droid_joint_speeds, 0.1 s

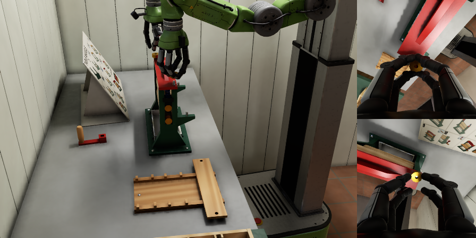R joints -15 3 88 10 135 127 -135, 546 -68 301, 0 0 -100, 26 -97 0, 19, tips 19 -18 147, 18 18 147, -18 17 147, -18 -17 146. L joints -1 -2 66 50 117 151 145, 535 187 284, 0 0 -100, -89 -45 0, 0, tips 20 3 145, 18 -8 145, -18 -3 144, -18 3 144. Torso joints 829. Base. Camera 785 1319 763, -20 -85 -49, -97 23 -1

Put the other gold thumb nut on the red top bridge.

[0.00, -0.04, -0.17, 0.33, -0.12, 0.19, -0.12, 0.85, 0.000, 0.000, 0.000, 0.000, 0.000, 0.000, 0.000, 0.000, 0.000, 0.000, 0.000, 0.000, 0.00, -0.01, 0.01, 0.01, -0.01, 0.01, -0.01, 1.00, 0.000, 0.000, 0.000, 0.000, 0.000, 0.000, 0.000, 0.000, 0.000, 0.000, 0.000, 0.000, 0.000, 0.000, 0.000, 0.00]
